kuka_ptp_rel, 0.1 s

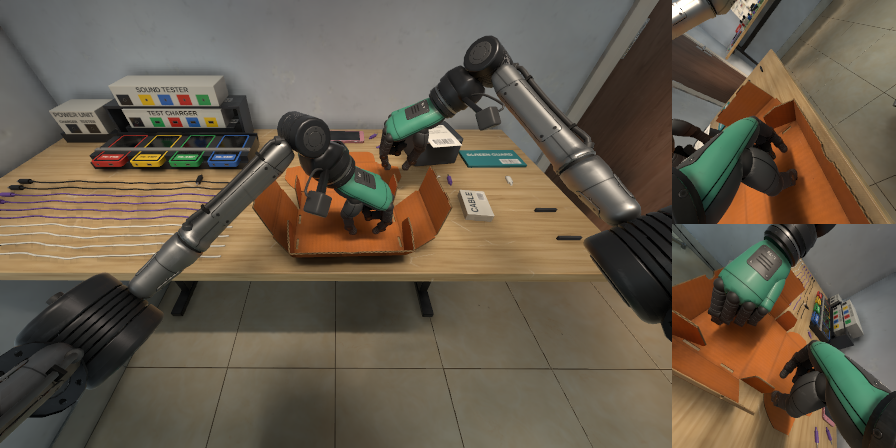R joints 85 23 -44 58 83 -86 -69, 675 -128 893, 20 0 -98, 1 100 0, 11, tips 15 28 125, 15 65 125, 6 44 74, -10 40 66, -22 39 59. L joints 67 14 -46 91 63 -84 -35, 538 -54 839, 14 3 -99, -5 100 3, 16, tips 15 -25 124, 15 -69 125, 6 -44 74, -10 -40 66, -21 -39 60. Torso joints 156. Base. Head 0 31. Camera 195 0 1197, 71 0 -71, 0 -100 0

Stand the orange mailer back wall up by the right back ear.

R: PTP_REL {A1 -0.10, A2 0.13, A3 0.03, A4 0.45, A5 0.01, A6 -0.03, A7 0.28}
R: GRIP(11.4)
L: GRIP(16.8)
